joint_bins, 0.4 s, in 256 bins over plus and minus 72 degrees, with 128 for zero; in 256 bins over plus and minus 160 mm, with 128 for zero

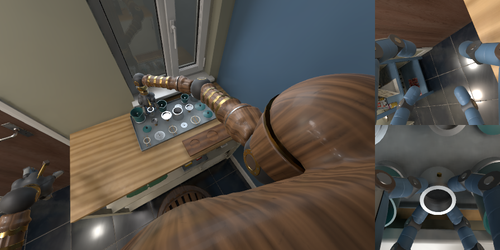R joints 18 68 -87 58 70 -80 -4, 826 -90 76, 0 0 -100, 70 72 0, 47, tips 0 -33 178, 34 0 178, -1 34 178, -33 0 178. L joints -68 -49 71 127 11 -73 120, 561 579 153, 59 40 -71, 28 -92 -29, 90, tips 0 55 179, 54 0 179, 0 -55 179, -54 0 179. Torso joints 467. Base. Head -29 57. Camera 99 -31 858, 48 -27 -84, -48 -88 0

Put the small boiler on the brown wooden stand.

143 131 128 158 128 117 141 42 128 128 128 128 128 128 128 128 128 128 128 128 128 128 128 128 128 128 128 117 128 128 128 128 128 128 128 128 128 128 128 128 129 128 128 128 128 128
